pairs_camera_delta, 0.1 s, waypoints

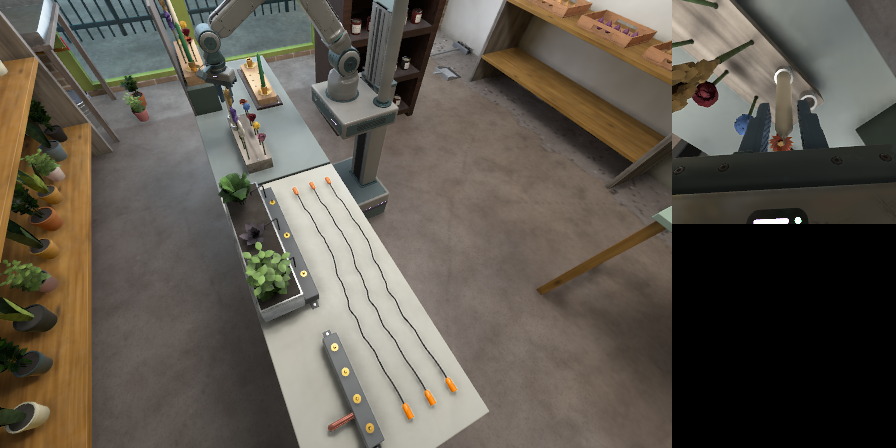R -440 -503 1130, -3 54 84, -97 -22 10, 27. Base. Camera 873, 4 -55 -83

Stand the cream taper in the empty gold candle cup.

position x=+0 y=-1 z=-1 rotation rx=+0.0 ry=+0.1 rz=+0.4 grip=-3 | base forward=+0 left=+0 turn_left=+0.0
